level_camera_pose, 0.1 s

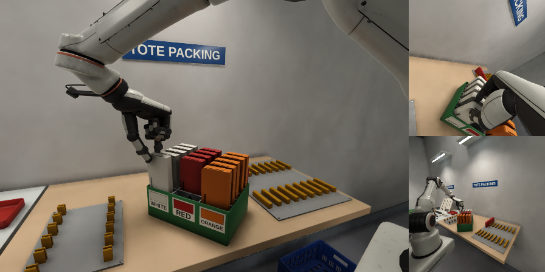R -148 195 557, 19 98 -2, 52 -8 85, 4, tips 21 49 176, 23 85 177, 9 64 89, -14 61 80, -32 59 72. Base. Camera 395, 0 24 97, 100 -2 0
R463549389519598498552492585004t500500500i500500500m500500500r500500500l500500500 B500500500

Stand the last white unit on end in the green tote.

R463550390519598498551492586000t503524491i504477491l501500501
